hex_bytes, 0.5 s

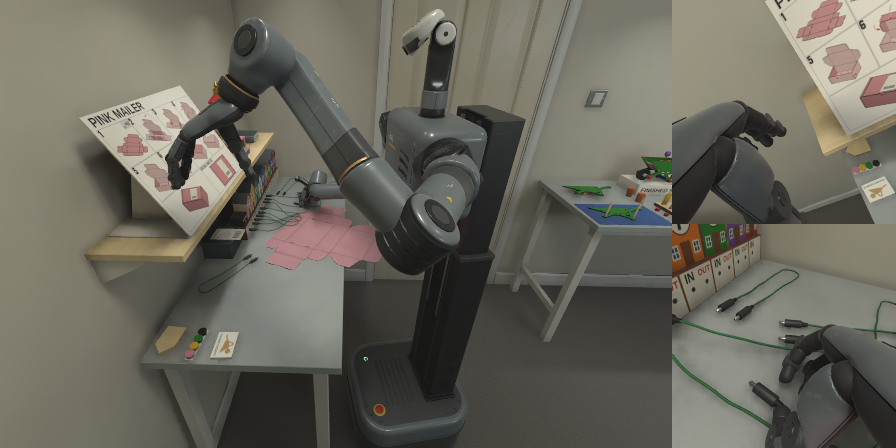R -177 741 1444, -46 89 -4, 5 7 100, 12, tips 17 26 108, 26 66 110, 6 44 74, -13 40 66. L -216 220 550, 0 100 0, 99 0 15, 96, tips 17 13 122, 29 -106 123, 6 -107 125, -18 -107 121. Base. Camera 743, 0 51 86, 100 0 0

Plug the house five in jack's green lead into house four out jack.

7B87E3631800800800DF5800800800800800800800800800800800800800800800800800800000800800800800800800800800800800800800800800800
